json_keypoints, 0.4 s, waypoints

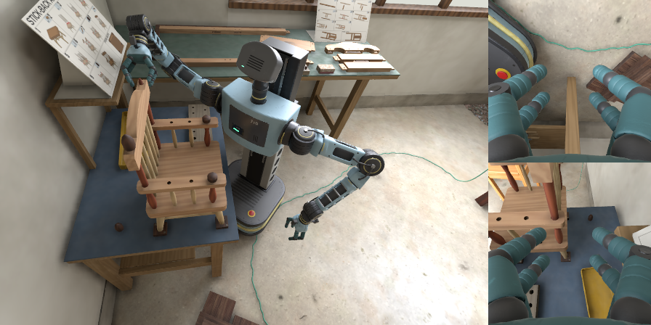R 334 -356 1053, 61 55 -57, 67 -75 0, 50, tips 19 -33 131, 19 33 131, -19 33 131, -19 -33 131. L 197 380 446, 15 -15 -98, 71 71 0, 50, tips 19 33 131, 19 -33 131, -19 -33 131, -19 33 131. Base. Camera 807 381 1595, -56 -30 -77, -56 82 9
{"right": {"points": [260.7, -422.0, 1121.4, 311.0, -330.1, 1053.3, 357.5, -382.0, 1053.3], "thumb": [18.6, -33.1, 131.2], "index": [18.6, 32.8, 130.9], "middle": [-18.6, 33.0, 130.9], "ring": [-18.6, -32.9, 131.0]}, "left": {"points": [179.7, 397.3, 563.0, 221.8, 404.3, 445.6, 172.6, 355.1, 445.6], "thumb": [18.6, 33.1, 131.3], "index": [18.6, -32.7, 131.3], "middle": [-18.6, -32.7, 131.3], "ring": [-18.6, 32.7, 131.3]}, "base": [0.0, 0.0, 0.000]}

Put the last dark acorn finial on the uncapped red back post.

{"right": {"points": [273.8, -364.8, 1027.3, 335.8, -300.3, 940.1, 363.0, -364.4, 939.7], "thumb": [18.6, -33.0, 131.2], "middle": [-18.6, 33.9, 130.7], "ring": [-18.6, -33.8, 130.8]}, "left": {"points": [179.6, 397.5, 562.1, 221.6, 404.3, 444.6, 172.5, 355.2, 444.8], "thumb": [18.6, 33.3, 131.4], "index": [18.6, -32.9, 131.3], "middle": [-18.6, -32.9, 131.3], "ring": [-18.6, 32.9, 131.3]}, "base": [0.1, 0.1, 0.000]}
